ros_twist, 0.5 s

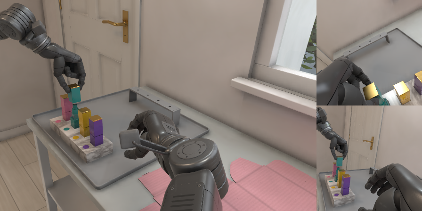R 431 -185 158, -9 71 -70, 66 57 50, 36, tips 15 21 124, 21 72 125, 4 72 125, -12 73 122, -28 75 109. L 461 138 165, 0 -26 -97, -100 2 0, 11, tips 15 -29 124, 15 -64 125, 6 -45 63, -10 -43 56, -22 -42 51. Base. Camera 149 -551 472, 62 65 -44, 74 -68 5

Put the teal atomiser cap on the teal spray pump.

right_twist: {linear: {x: 0.001, y: 0.000, z: 0.000}, angular: {x: 0.00, y: 0.00, z: 0.00}}
right_gripper: {position: 0.037}
right_thumb: {thumb_x: 0.000, thumb_y: 0.000, thumb_z: 0.000}
right_index: {index_x: 0.000, index_y: 0.000, index_z: 0.000}
right_middle: {middle_x: 0.000, middle_y: 0.000, middle_z: 0.000}
right_ring: {ring_x: 0.000, ring_y: 0.000, ring_z: 0.000}
right_little: {little_x: 0.000, little_y: 0.000, little_z: 0.000}
left_twist: {linear: {x: -0.001, y: -0.003, z: -0.011}, angular: {x: 0.03, y: 0.00, z: -0.02}}
left_gripper: {position: 0.000}
left_thumb: {thumb_x: 0.000, thumb_y: 0.000, thumb_z: 0.000}
left_index: {index_x: 0.000, index_y: 0.000, index_z: 0.000}
left_middle: {middle_x: 0.000, middle_y: 0.000, middle_z: 0.000}
left_ring: {ring_x: 0.000, ring_y: 0.000, ring_z: 0.000}
left_little: {little_x: 0.000, little_y: 0.000, little_z: 0.000}
cmd_vel: {linear: {x: 0.000, y: 0.000}, angular: {z: 0.000}}
